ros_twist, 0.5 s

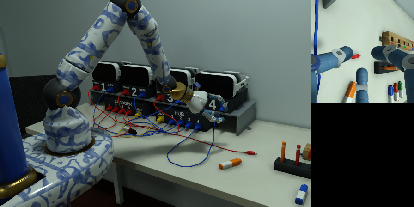R 548 -300 151, 58 -59 -56, -41 -81 42, 31, tips 0 -23 146, 20 12 147, -20 11 147. Base. Camera -521 -792 612, 75 57 -33, 58 -81 -6

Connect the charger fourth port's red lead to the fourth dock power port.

twist: {linear: {x: -0.014, y: -0.098, z: -0.143}, angular: {x: 0.03, y: 0.01, z: -0.66}}
gripper: {position: 0.031}
thumb: {thumb_x: 0.000, thumb_y: 0.000, thumb_z: 0.000}
index: {index_x: 0.000, index_y: 0.000, index_z: 0.000}
middle: {middle_x: 0.000, middle_y: 0.000, middle_z: 0.000}
cmd_vel: {linear: {x: 0.000, y: 0.000}, angular: {z: 0.000}}
